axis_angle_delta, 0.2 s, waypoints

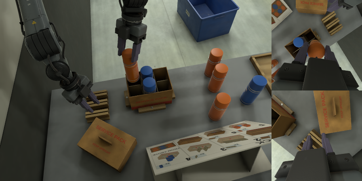R 650 -308 145, 21 27 -94, 78 -62 0, 30. L 540 -141 266, 27 -26 -93, -70 -71 0, 51. Base. Camera 1050 -126 819, -54 -1 -84, 14 98 -10

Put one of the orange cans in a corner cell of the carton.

right position: 0.0 0.0 0.0
left position: 0.0 0.0 -1.2; rotation: -0.08 0.70 -0.71 0.7; gripper: 4.1
base: 0.0 0.0 0.0
